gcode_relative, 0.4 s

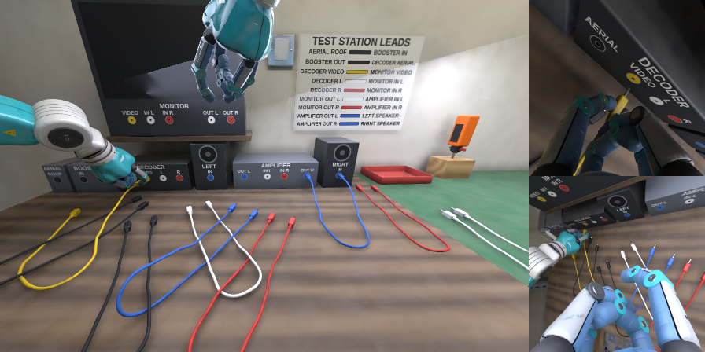R 478 71 1083, 47 45 -76, -55 -52 -66, 0, tips 0 16 97, 15 0 123, 0 -16 73, -15 0 123. L 628 360 870, 64 2 -77, 77 2 64, 0, tips 0 -16 97, 10 0 122, 0 16 73, -10 0 122. Base. Head 0 20. Camera 171 0 1059, 94 0 -35, 0 -100 0

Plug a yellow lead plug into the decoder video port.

T2 G91 G1 X3.0 Y0.8 Z-0.5 A0.0 B-0.4 C-0.1 S0.0
